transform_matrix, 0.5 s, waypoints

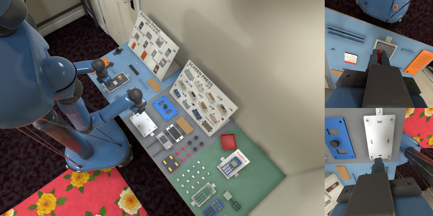R 367 -271 135, 0 0 -100, -99 -15 1, 0. L 320 41 96, 0 0 -100, -14 99 0, 13. Base. Camera 151 -775 1407, 25 31 -92, 79 -62 0
right matrix: 0.154 -0.988 -0.004 0.367 -0.988 -0.154 -0.005 -0.271 0.004 0.005 -1.000 0.135; gripper: 0.000
left matrix: -0.991 -0.137 0.002 0.320 -0.137 0.991 -0.002 0.041 -0.002 -0.002 -1.000 0.096; gripper: 0.013
base: 0.000 0.000 0.000

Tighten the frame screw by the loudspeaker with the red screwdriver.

right matrix: 0.154 -0.988 -0.005 0.367 -0.988 -0.154 -0.004 -0.271 0.004 0.005 -1.000 0.135
left matrix: -0.971 -0.238 -0.001 0.320 -0.238 0.971 -0.001 0.042 0.001 0.000 -1.000 0.099; gripper: 0.000
